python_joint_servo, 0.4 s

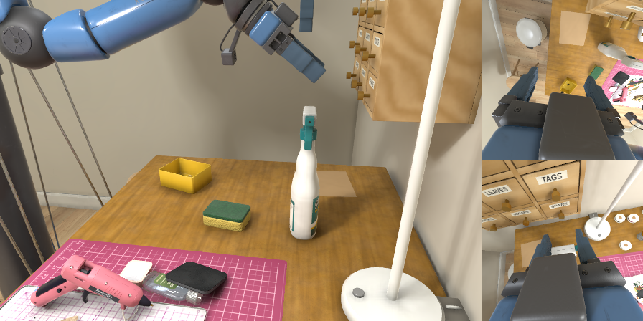R joints -18 21 90 -15 -63 19, 704 -70 344, 77 0 -64, 0 -100 0, 50. L joints 0 50 66 0 -115 0, 683 216 402, 0 0 -100, 0 -100 0, 94. Torso joints 818. Camera 690 -689 442, -18 90 -40, 98 18 -2
right.servo_j([-0.311, 0.370, 1.570, -0.264, -1.104, 0.327])
right.gripper.move(0.050)
left.servo_j([0.000, 0.864, 1.146, 0.000, -2.010, 0.000])
left.gripper.move(0.094)
torso.move(0.818)

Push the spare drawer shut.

right.servo_j([-0.312, 0.367, 1.580, -0.264, -1.110, 0.325])
left.servo_j([0.000, 0.863, 1.147, 0.000, -2.010, 0.000])
